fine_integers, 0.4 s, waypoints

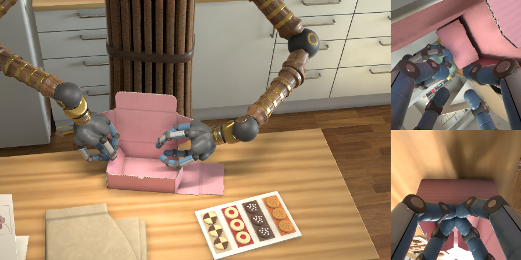R 583 -66 941, 0 38 -93, -72 64 26, 4, tips 0 -11 172, 12 -1 172, -3 12 174, -13 1 174. L 586 122 998, -2 -90 -44, -26 43 -87, 36, tips 0 28 178, 27 0 177, 0 -27 178, -32 0 177. Base. Camera 1837 226 2365, -70 0 -71, -5 100 5
58277,-6561,94072,-11502,27128,5317,353,0,-1116,17202,1159,-67,17243,-284,1197,17376,-1311,150,17397,58593,12219,99792,3136,-25257,15683,3583,0,2825,17801,2743,-25,17735,5,-2719,17769,-3243,-10,17727,0,0,0

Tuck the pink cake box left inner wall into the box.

58335,-6597,93603,-11495,27134,5332,0,0,-288,16623,-659,-4,16055,37,-865,15894,785,-23,15905,59108,11634,100088,-286,-27434,15024,3981,0,2934,17951,3002,-25,17924,5,-2993,17955,-2957,-10,17894,0,0,0
